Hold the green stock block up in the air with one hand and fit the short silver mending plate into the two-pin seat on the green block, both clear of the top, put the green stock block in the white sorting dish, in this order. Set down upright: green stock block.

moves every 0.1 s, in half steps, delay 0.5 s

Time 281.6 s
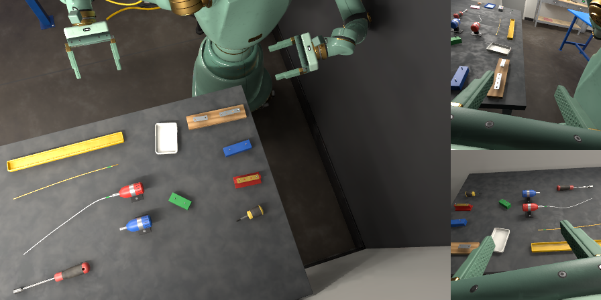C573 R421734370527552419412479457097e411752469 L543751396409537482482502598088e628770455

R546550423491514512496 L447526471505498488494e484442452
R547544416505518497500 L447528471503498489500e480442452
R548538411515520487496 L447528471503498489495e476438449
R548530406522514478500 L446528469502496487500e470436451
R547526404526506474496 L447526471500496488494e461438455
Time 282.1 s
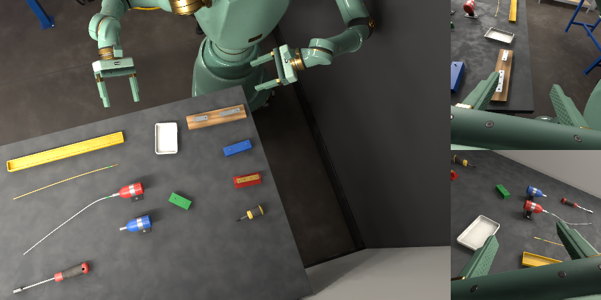C573 R433755355518544412428445458089e419767466 L529759388415551486483500599078e624759441

R549520403527496471500 L447526471500496491500e452458463
R551516404524488470495 L445528472501496493495e444482470
R553514403524480470500 L445530472
R551512404527476471495 L447528471499500498494
R550514410528472477500e516448385 L448528474
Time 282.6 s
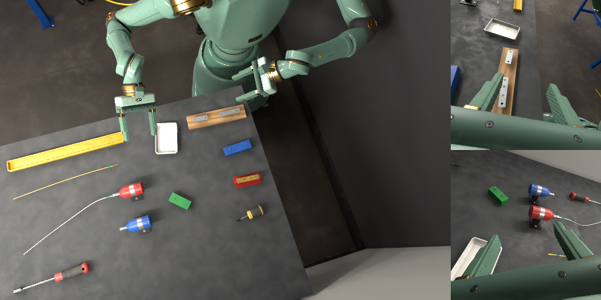C573 R446766332514554417418459459077e413770436 L515767380422561485481500598061e617743428

R546520419528466484495e526442388 L449528476500500500496
R535526436523460496500e532442402 L454526476
R521530456518458508497e537448415 L459524480500498500497
R511534478513460515500 L466522485
R505534493510464517500 L473518488
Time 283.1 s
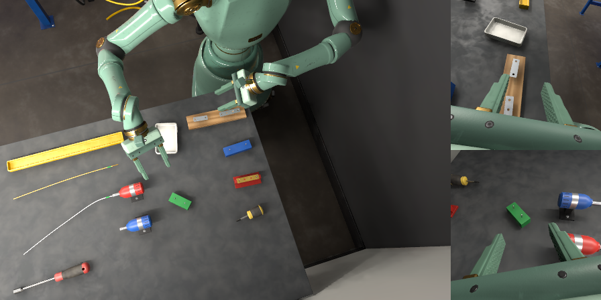C573 R460772307543566438422492438067e414759405 L501775372424563485480500598050e601743422

R503530501506472515500 L479512491
R499520503503480510500 L485508494
R499510503501490506500 L494504497
hold
hold
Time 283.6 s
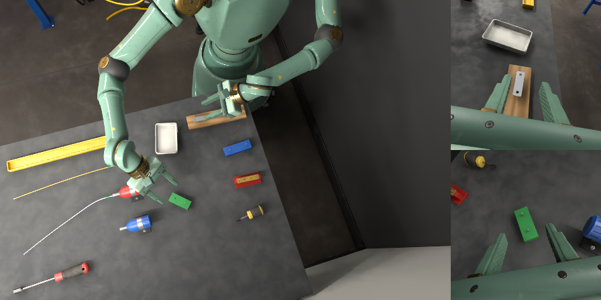C573 R467782297555578469450501413059e424748384 L491782367425564484480500598043e589746421

hold
R507510496500500500495 L497508499500500500494
R513524490500500500486 L494518497500500500487
R522536485 L493526495
R523538484 L493528492500498500500
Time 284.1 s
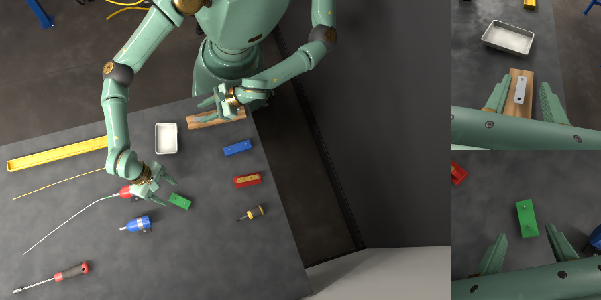C573 R467785297553581476459500409059e426747382 L489783366424564484480500598043e586747421

R517532490 L494522497
R509522495 L496514500
L498506501
R501502502
hold
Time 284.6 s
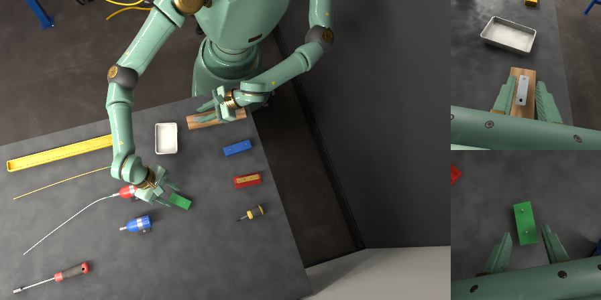C573 R471791294553581476459500409045e431750379 L488788365425564484479500598030e583749422

hold
hold
R500500500500500500460 L501500502500500500470
R500500500500500500460
R500498500499500498467
L500498500
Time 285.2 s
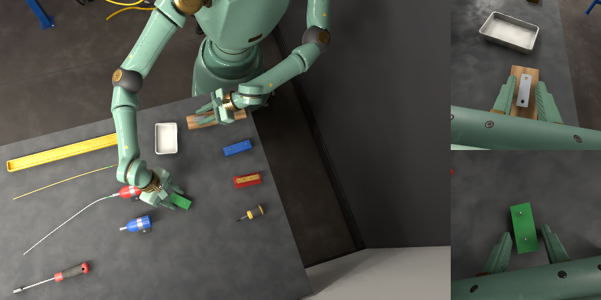C573 R472795294553581476459500409045e432752379 L487790364425564484479500598030e582750422

R501498502500500500500
hold
hold
hold
hold
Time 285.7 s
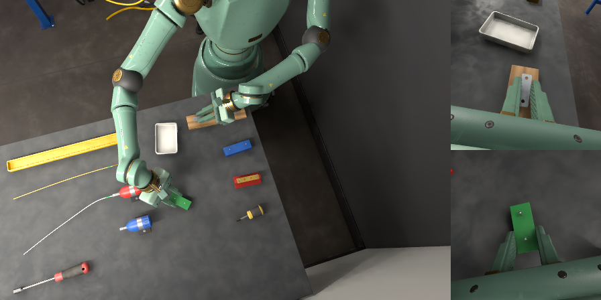C573 R472795294554581476459500409030e432752379 L487790364425564484479500598015e582750422

R499496503 L499498503
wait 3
R501480502 L501490502
R501462502 L501482502
R501434506 L501470502
R506418515500498500500 L501460502
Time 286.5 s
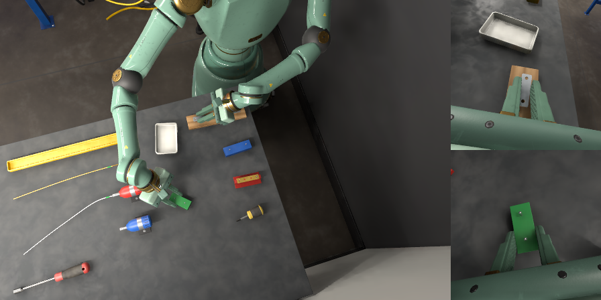C573 R472795294553581476459500409030e432752379 L487790364425564484479500598015e582750422

R521420541499492498500 L502448503
R539438570499488498500e461490529 L505440502500502500500
R551460590500486500500 L517436497500506500500
R556476599502484499500 L530438492500508500500
R558484603502482499500 L544446489500512500500
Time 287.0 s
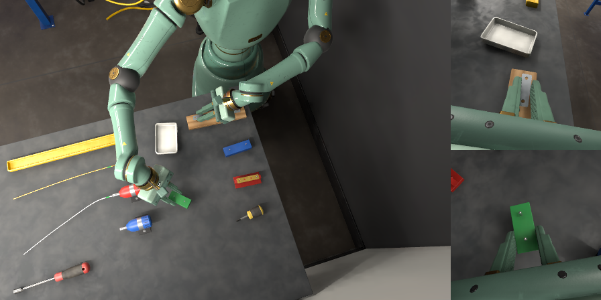C573 R473783295553581476459500409030e429747379 L487784364425564484479500598015e583747421

R558484603502482499500 L554456486500516500500
R558484603501482497500e476496527 L560464484498516501500
R558484603501482497500e484502521 L562468483500516500500
R558484603502484499500 L562470483500518500500
R556484599500484500500 L560472484500518500500
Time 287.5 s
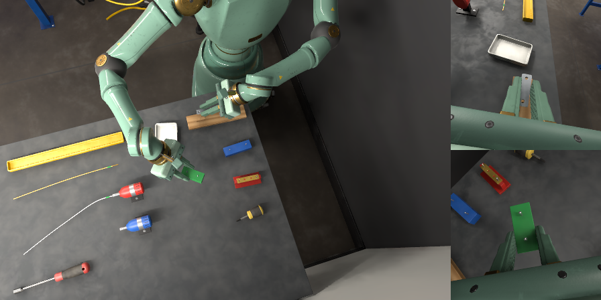C573 R485773317556581482470499404030e419744388 L493769363424564488484500599015e588739419

R551484590499484498500 L555474483500518500500
R544486578501486497500 L542478485500516500500
R533490557502490499500 L508492493500510500500
R521492537 L481504499
R510494517 L474508503
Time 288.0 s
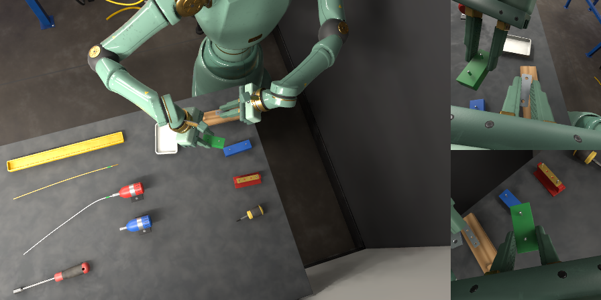C573 R501770343557581491485499401030e415743392 L510760358423563500500500600015e591735418

R502496508501498497500 L481504504
hold
L497500502
hold
hold
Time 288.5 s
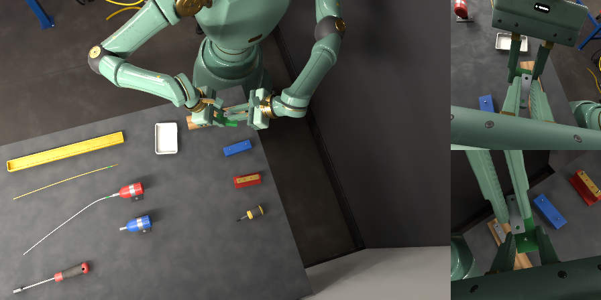C573 R508768356558581495492500400030e415743392 L512759356423563506508500600015e586732417

L498502501500498500500
L497506499
L497510499500498500500
L498510501
L499508503
L501508502
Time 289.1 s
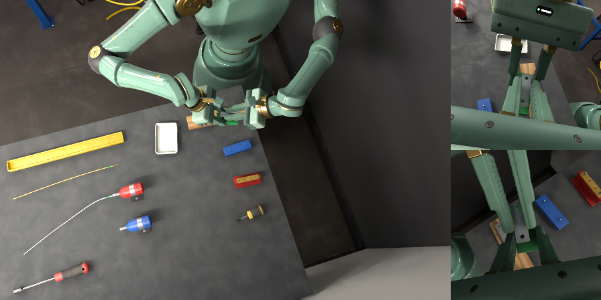C573 R508768356559581496493500400030e415743392 L510759356423563506507500600015e585733417

L501508502
L499508503
hold
hold
L500500500
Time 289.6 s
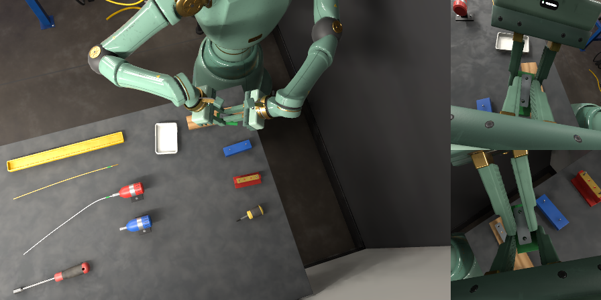C573 R508768356559581496493500400030e415743392 L510762356423563505506500600015e585734418

hold
hold
R501496502 L501500502500500500510
L501500502500500500509
hold
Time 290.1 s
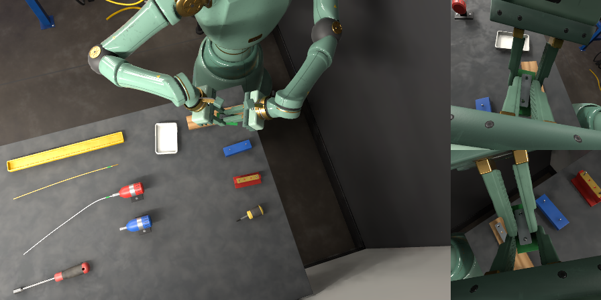C573 R508768356559581496493500400030e415743392 L510763356423563505506500600015e585735418

hold
L501498502499500498503
L507488501
L517478502500500500510
L533470506500494500500
